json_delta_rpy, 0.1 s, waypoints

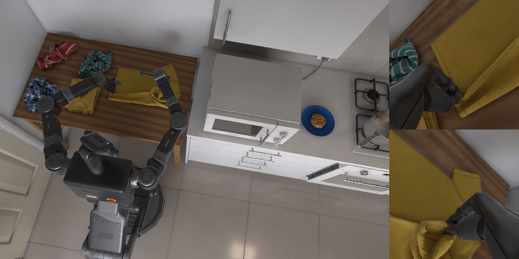R 676 -147 839, -31 0 -95, 95 1 -31, 0, tips 15 41 126, 22 50 126, 5 50 127, -12 47 122, -28 49 110. L 598 144 825, -31 0 -95, -95 0 31, 0, tips 14 -42 124, 21 -49 125, 5 -52 126, -12 -47 122, -27 -49 109. Base. Camera -145 -420 2441, 34 1 -94, 16 -99 5

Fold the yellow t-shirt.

{"right": {"position": {"x": 20.5, "y": -1.8, "z": -20.0}, "rotation": {"roll": -0.1, "pitch": -0.1, "yaw": -0.1}, "thumb": {"thumb_x": 4.9, "thumb_y": 42.2, "thumb_z": -22.4}, "index": {"index_x": -4.5, "index_y": -23.6, "index_z": -11.9}, "middle": {"middle_x": 0.5, "middle_y": -13.8, "middle_z": -7.5}, "ring": {"ring_x": 0.0, "ring_y": 0.7, "ring_z": -0.1}, "little": {"little_x": 0.2, "little_y": 0.9, "little_z": 0.0}}, "left": {"position": {"x": 10.2, "y": -0.4, "z": -12.0}, "rotation": {"roll": 0.0, "pitch": -0.8, "yaw": 0.0}, "thumb": {"thumb_x": 6.3, "thumb_y": -36.8, "thumb_z": -20.9}, "index": {"index_x": -2.2, "index_y": 19.6, "index_z": -10.2}, "middle": {"middle_x": 0.4, "middle_y": 11.3, "middle_z": -6.2}, "ring": {"ring_x": 0.0, "ring_y": 0.1, "ring_z": 0.0}, "little": {"little_x": 0.2, "little_y": 0.3, "little_z": -0.1}}, "base": {"forward": -0.1, "left": -0.3, "turn_left": 0.0}}
